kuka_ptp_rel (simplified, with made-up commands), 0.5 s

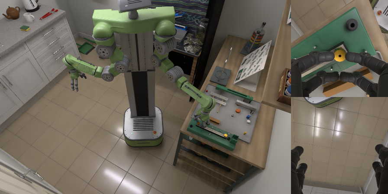R joints 101 -34 69 80 114 155 32, 22 -515 143, 0 0 -100, 95 -31 0, 126, tips 18 -74 147, 18 74 147, -18 74 147, -18 -74 147. L joints 38 -19 85 26 37 -112 25, 411 457 80, 0 0 -100, -89 -45 0, 16, tips 18 16 131, 18 -16 130, -18 -8 127, -18 8 126. Torso joints 787. Base. Camera 1136 77 1341, -62 -2 -79, 2 100 -4

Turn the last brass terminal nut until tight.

L: PTP_REL {A1 -1.70, A2 5.04, A3 -8.33, A4 5.98, A5 2.08, A6 -3.86, A7 -59.43}
L: GRIP(1.6)
L: SET_thumb({thumb_x 0.0, thumb_y 2.7, thumb_z 1.7})
L: SET_index({index_x 0.0, index_y -4.3, index_z 2.9})
L: SET_middle({middle_x 0.0, middle_y -5.0, middle_z 2.7})
L: SET_ring({ring_x 0.0, ring_y 3.8, ring_z 1.9})
